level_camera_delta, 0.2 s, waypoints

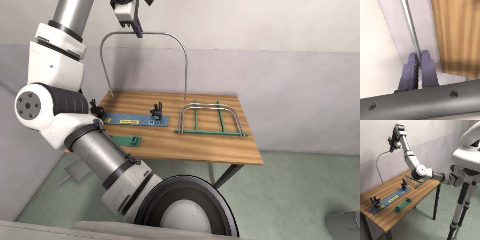R -157 133 560, 4 85 53, -5 53 -85, 7. Base. Camera 549, 0 76 65, 100 0 0

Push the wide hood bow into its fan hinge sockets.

R448500523500499500493 B500500500
